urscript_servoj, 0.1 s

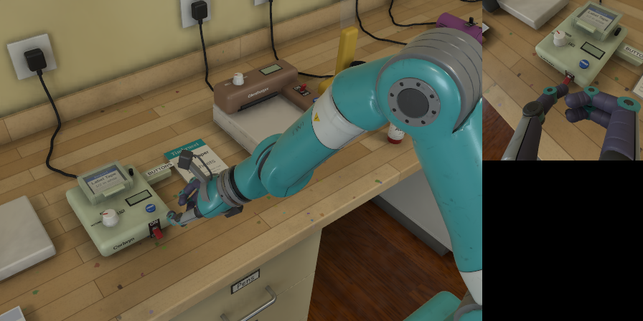R joints -15 26 122 120 28 -64, 508 200 85, 58 50 -64, 65 -76 0, 0, tips 0 0 123, 10 9 91, -10 9 91. Torso joints 533. Camera -12 435 702, 61 -44 -66, -58 -81 0
servoj([-0.2646, 0.4609, 2.1260, 2.0872, 0.4945, -1.1107])
rq_move(255)
set_thumb([0.000, 0.000, 0.123])
set_index([0.010, 0.009, 0.091])
set_middle([-0.010, 0.009, 0.091])
set_torso([0.533])

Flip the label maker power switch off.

servoj([-0.2277, 0.3284, 2.1838, 1.8883, 0.4696, -0.9142])
set_index([0.010, 0.010, 0.091])
set_middle([-0.010, 0.010, 0.091])
